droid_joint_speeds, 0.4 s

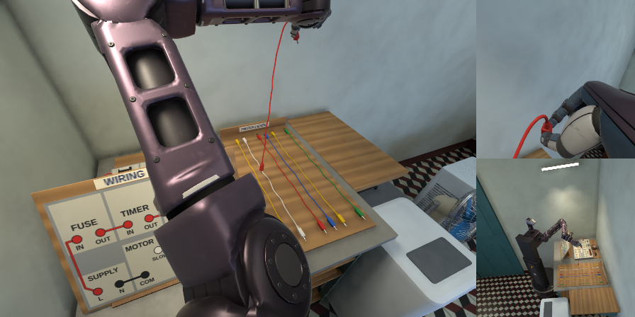R joints -49 147 -124 106 124 53 128, 28 -692 483, 17 -62 -77, -46 -74 49, 2, tips 14 28 104, 15 47 105, 6 38 53, -8 36 46, -19 35 42. Torso joints 695. Base. Head -80 42. Camera 64 -86 603, 13 -73 -67, -98 -17 0

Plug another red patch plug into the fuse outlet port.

[-0.01, 0.01, 0.00, 0.01, 0.00, 0.00, 0.00, 1.00, 0.000, 0.000, 0.000, 0.000, 0.000, 0.000, 0.000, 0.000, 0.000, 0.000, 0.000, 0.000, 0.000, 0.000, 0.000, 0.000, 0.025, 0.010, 0.240, 0.00, 0.00]
